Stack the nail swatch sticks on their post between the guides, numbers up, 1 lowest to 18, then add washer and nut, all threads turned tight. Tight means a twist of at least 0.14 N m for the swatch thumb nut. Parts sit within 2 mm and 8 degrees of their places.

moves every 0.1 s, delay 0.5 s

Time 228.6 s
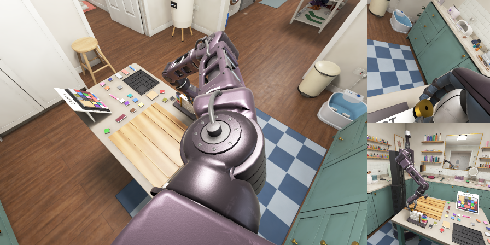C555 R512649385501600500600499497021t512521605i521555606m505554605r492535548l482534543e521562348 E436556

R501501500500443500500r500499503l501499504
R501501500501443501500t501501500r500500502
R501500500501444501500
R501500500500450500500i500499499r500500502l500500501
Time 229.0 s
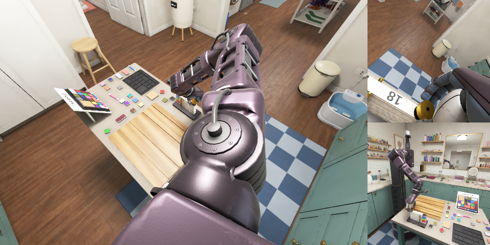C555 R511649385500600500572500570028t511518605i521559606m505559605r492534549l482534544e534557346 E436556

R501500500500456500500l500500501
R501501500500463501500
R502502499500476500500
hold
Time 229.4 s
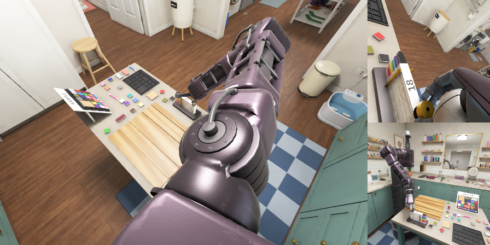C555 R511649385500600500498500600026t512520605i520559606m505558605r492534554l482533549e546552342 E436556

hold
hold
hold
R501502500500501500500t500506499i500497500m500495500
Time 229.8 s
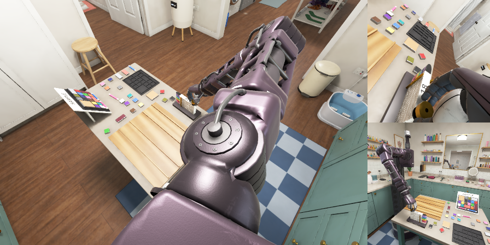C555 R511649385500600500438500578026t513519605i520558605m505558605r492534555l482533550e551552339 E436556

R501502500500503500500i500496500
R500502500500506500500t500505500m500495500
R499502500501510500500t500501500i500501500m500499500
R499502501501521501500t500506499i500499500m500498499r500500499
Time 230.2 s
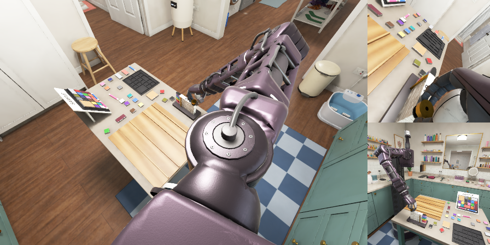C555 R511649385500600500432500573025t513520605i520558605m505558605r492534555l482533550e553553338 E436556

R500502500500532501500t502511497i499497499m500496498r500500498l500500498
R500503499500539500500t502514496i499495499m500495498r500500497
R499503499500546499500l501500498
R499502500500552499500t502514497i500495499m500494498r500500498l501500498
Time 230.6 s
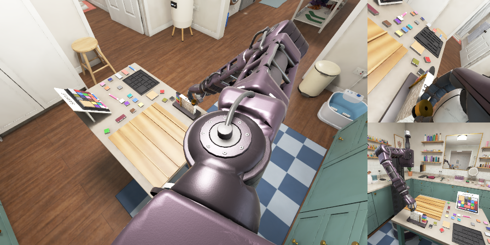C555 R511649385500600500435500576020t513522605i520556605m505555606r492534555l482533550e552552339 E436556

R499502500499557500500m500495498r500500498
R499502500499558500500t503513497r500500498l500500498
R499502500500558500500r500500498l500500498
R499502500500557499500
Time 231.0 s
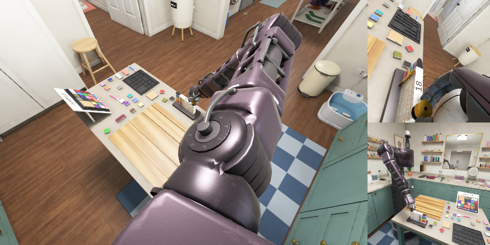C555 R511649386499600500470499595019t511522605i520554605m505553605r492534554l482533549e548550341 E436556

R499502500500558499500t504514496r499500498l500500498e468512508
R499502501500558500500
R499501501500558500500
R500502500500554499500t505513497i499496499r500501499l500501499e465509504
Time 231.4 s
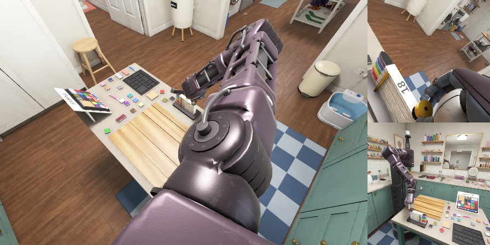C555 R512649386499600500535500594018t510523605i520554605m505553605r492533552l483533547e540555344 E436556

R499501501501535499500
R499500502501514500500
hold
Rt503511497i499494498m500493498r500501499l500501499
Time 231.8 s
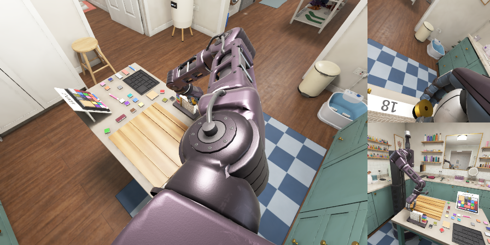C555 R512649385500600500596501529018t510523604i520554605m505553605r492533549l482533544e528561348 E436556

hold
R501501502501497500500t502506499i499497499m500497499
R501501502501492500500t500501500i500500501m500501500r500499501l500499501
R501501502501478500500t500498500i500503500m500503500l500499501
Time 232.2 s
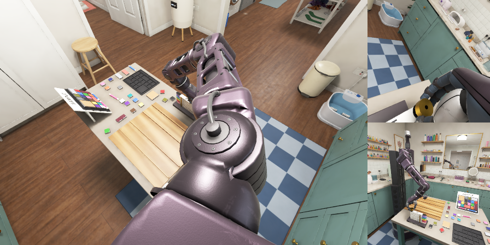C555 R512649385500600499598500479018t511524604i520555605m505554605r492534548l482534544e519564348 E436556

R501501502501460500500t500497500i500503500m500503500
R500500501501448500500t500498500
R500499499500443500500m500501500
R500500498500443500500
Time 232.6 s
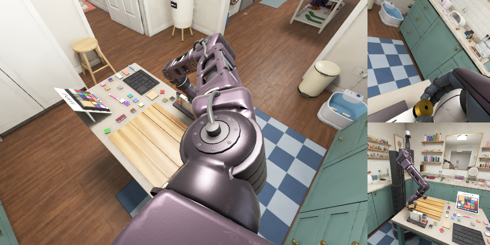C555 R511649385500600499598500480018t511523604i520555605m505553605r492535547l482535543e519564348 E436556

R500500499500444501500
R500500500500443501500r500500501l501500501
R501500500501443501500t501500500m500501500r500500503l501499503
R501501499501443501500r500500503e531487486
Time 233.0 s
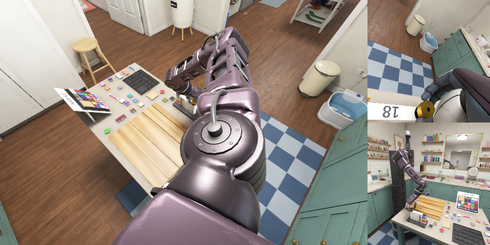C555 R511649385500600500593500538024t511520605i520558605m505556605r492534548l482534544e526560347 E436556

R501501499501443500500t501501500r500500503l500500503
R500500500501447500500l500500501
R501500500500455500500r500500502l500500501
R501500500500460500500l500500501
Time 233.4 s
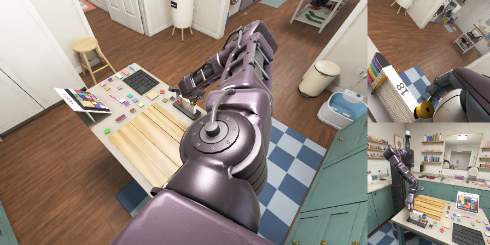C555 R511649385500600499536501593025t511520605i520558605m505557605r492534549l482533544e540555344 E436556

R502501500500470500500r500500502
R503502500500485500500l500500501
R501503500
Rl500500501
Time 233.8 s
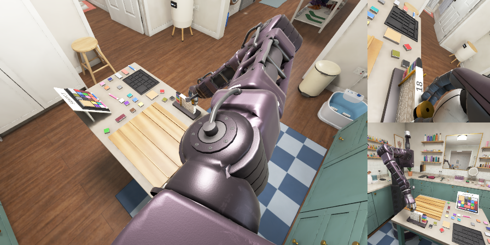C555 R511648385500600500460500592025t512520605i520558605m505558605r492534552l482533547e549551340 E436556

Rr500500501l500500501
Rt500506500i500495500m500495500l501500501
R501502500500501500500
R501502500500503500500t500501500i500495500m500495500
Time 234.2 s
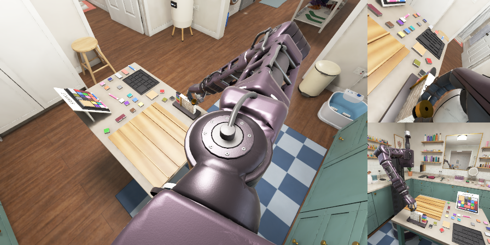C555 R511648385500600500431500573025t513520605i520558605m505558605r492534554l482533548e553553338 E436556

R500502500500506500500t500504499i500499500m500499500
R500502500500512500500t500508498i499497499m500498499r500500499
R500502500501526501500t501514496i499496498m500496498r500500498l500500498e494493503
R499502500501540501500t502516496i499495499m500495498r500500497
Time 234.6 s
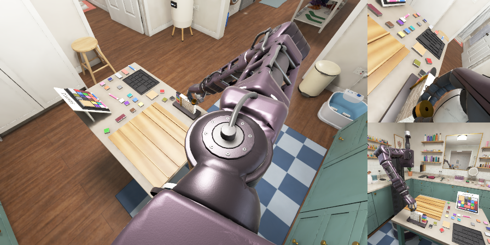C555 R511648385500600500432500573022t513522605i520556605m505556605r492534555l482533549e553553338 E436556

R500502500500550500500
R500503500499555499500t504515496r500500498l501500498
R500503500499558499500i499496499r500500498
R499502500500558499500r500500498l500500498
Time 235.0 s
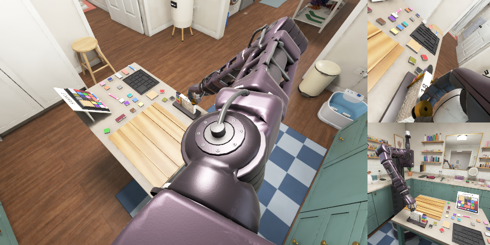C555 R511648385500600500442500581020t512522605i520554605m505554605r492534555l483533549e551551339 E436556

R499502500500558500500r500500498l500500498
R499502500500558500500
R499502500500558500500i500495498r500500498l500501498e467510509
R499502501500558499500
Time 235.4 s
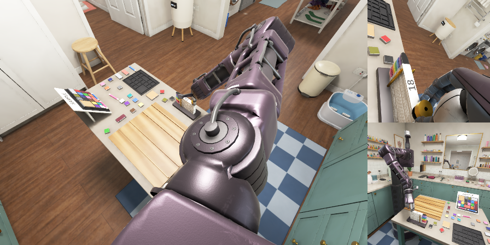C555 R511649386499600500499500600018t511522605i520554605m506553605r492534552l482533547e546552342 E436556

R500501501500558499500
R500501501500556500500r499501499l500501499e469511503
R500501501500541500500
R499501501501520500500
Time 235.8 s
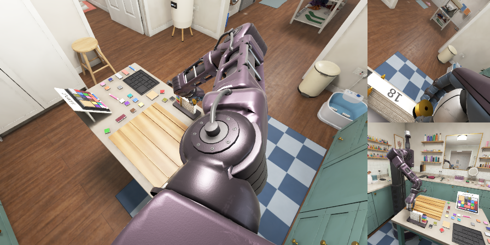C555 R512649385500600500579500561018t512523605i519554605m506553605r492533550l483533545e535557346 E436556

hold
Rt504513497m499495498r500501499
hold
R501501501500498500500t503509498i499496499m500497499
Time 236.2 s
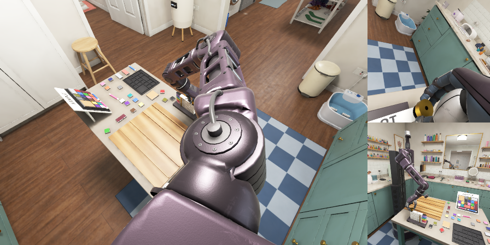C555 R512649385500600499600500495018t512523605i520554605m506554605r492534548l482534543e521562348 E436556

R501501501500493500500t500502500i500499500m501499500r500499500
R501501501501484500500t499498500i500501500m501502500r500499501
R501501501501466500500t499497500i500503500m500503500
R501501501501451500500m500503500
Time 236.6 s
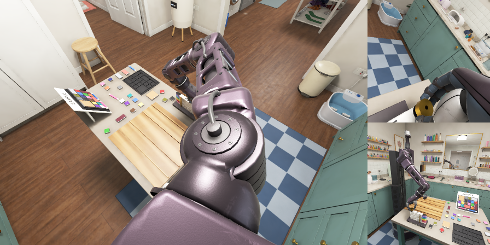C555 R511649385500600500597500478018t512524604i520555605m505554605r491535548l482535543e518564348 E436556

R500500500500444501500i500501500
R500500499500443501500
R500500499500443500500
R500500499501443500500
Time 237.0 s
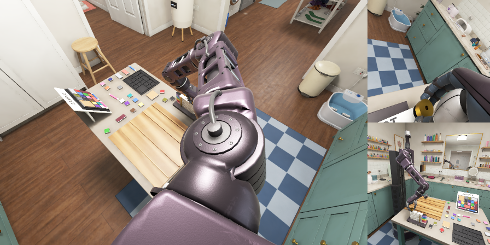C555 R511649385500600500600500494021t512522605i520556605m506555605r492534548l482535543e520563348 E436556

R500500499500443501500r500500502l500500502
R501501499500443501500t501500500r500501504l500499503
R501501500501443500500e528488486
R501500500501445500500r500500503
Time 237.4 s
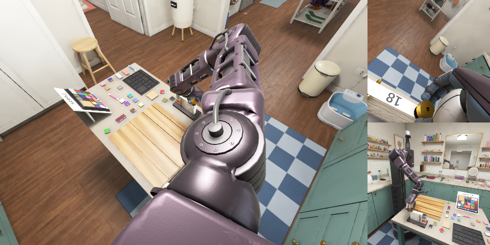C555 R511649385500600500575500567025t512520605i520558605m506558605r492534548l482535543e532558347 E436556

R501500500500453501500i500501500l500500501
R501500500500460501500r500500502l500500501
R501501500500466500500r500500502l500500501
R502502500500479499500l500500501
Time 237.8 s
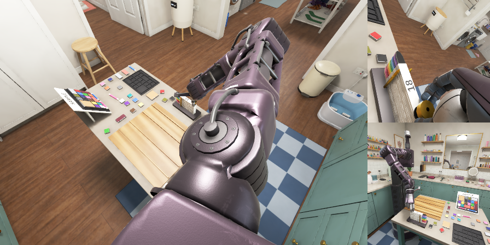C555 R511649385500600500502500600025t512520605i520557605m506558605r492534551l482534545e544553342 E436556

R502503500l500500501
Rl500500501
Rr500499501l500500501
Rt500503500i500499500m500499500l501499502
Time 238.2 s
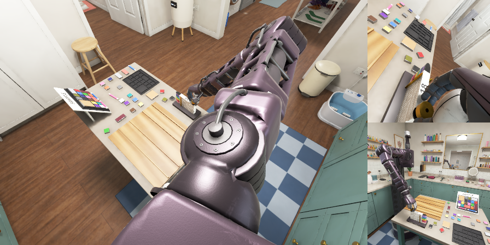C555 R511648385500600500441500581026t513519605i520558605m506558605r492534553l482534547e551551339 E436556

Rt500506500i500495500m500495500r500500501l501499502
R500502500500502500500t500506500
R500502500500505500500t500501499i500495500m500495500
R500503499500508500500t500504499i499499500m499499500
R499502500501519501500t501510498i499498499m499498499r500500499l500500499
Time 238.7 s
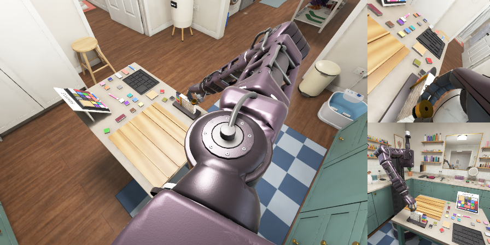C555 R511648385500600500431500573025t513520605i520558605m506558605r492534555l481534548e553553338 E436556

R500502500501534501500t501515497i499496499m499496498r500500497l500500498
R500502500500546500500t503516496i499495499m500495498
R499503499499552500500i499496499l501500498
R499503499499556499500r500500498l501501498
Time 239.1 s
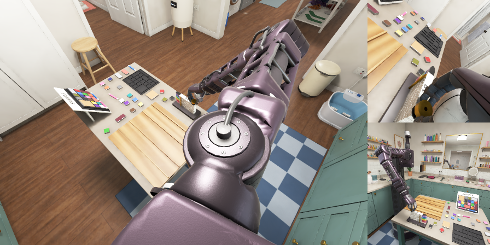C555 R511648385500600500435501576020t513521605i521555606m506554606r492534556l482533550e552552338 E436556

R499502500500558499500r500500498
R499502500500558499500t505514496i499495498r500500498l500500498e474511512
R499502500500558500500r500500498l500500498
R499502500500558500500
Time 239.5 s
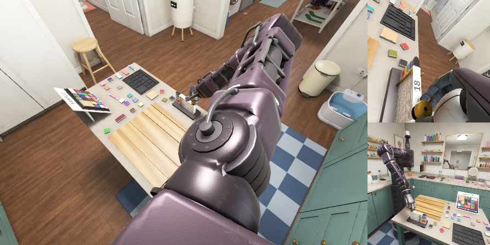C555 R511648386499600500471499596018t511522605i520554605m505553605r492534553l482533548e548550341 E436556

R499502500500557499500r500500498l500500498e464508509
R499502501500558499500
R499501502500558500500
R499501501500551500500r500501499l500501499
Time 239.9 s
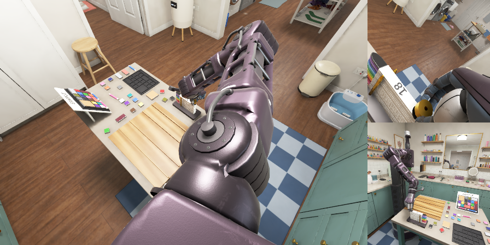C555 R512649386500600500548500588018t511523605i520554605m505553605r492534551l483533546e540555345 E436556

R499501501501531500500
hold
hold
R501501501500495500500t504511497r499501499l500501500
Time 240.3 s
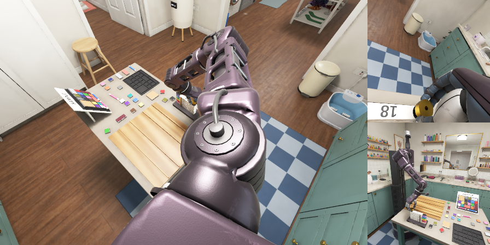C555 R512649385500600500599500515018t511523605i519554605m505553605r492534549l482533544e526560348 E436556

R501501501500486500500t502505499i500497499m500498499r500500499
R501501502500469500500t499500500i500501500m500501500r500499500l500499500
R501501502501453500500t499498500i500503500m500503500r500499501l500499500
R501501501501444501500t499498500m500503500
